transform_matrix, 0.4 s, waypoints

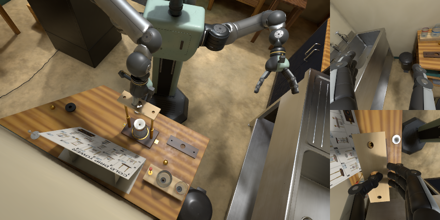R 507 -78 344, -3 1 -100, -94 35 3, 9, tips 0 -14 144, 23 13 147, 0 13 146, -23 13 146. L 369 497 382, 87 11 -48, -10 -91 -39, 126, tips 0 76 145, 23 -74 147, 0 -74 147, -23 -74 147. Base. Camera 900 13 1039, -46 2 -89, -13 99 9
right matrix: -0.346 -0.938 -0.031 0.507 -0.938 0.346 0.006 -0.078 0.005 0.032 -0.999 0.344; gripper: 0.009; thumb: 0.000 -0.014 0.144; index: 0.023 0.013 0.147; middle: 0.000 0.013 0.146; ring: -0.023 0.013 0.146
left matrix: 0.483 -0.097 0.870 0.369 -0.389 -0.914 0.114 0.497 0.784 -0.394 -0.479 0.382; gripper: 0.126; thumb: 0.000 0.076 0.145; index: 0.023 -0.074 0.147; middle: 0.000 -0.074 0.147; ring: -0.023 -0.074 0.147
base: 0.000 0.000 0.000

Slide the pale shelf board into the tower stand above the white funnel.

right matrix: -0.347 -0.938 -0.027 0.511 -0.938 0.347 0.005 -0.079 0.005 0.028 -1.000 0.332; gripper: 0.000; thumb: 0.000 0.005 0.135; index: 0.023 0.002 0.142; middle: 0.000 0.003 0.142; ring: -0.023 0.002 0.142
left matrix: 0.482 -0.096 0.871 0.369 -0.389 -0.914 0.115 0.497 0.785 -0.394 -0.478 0.382
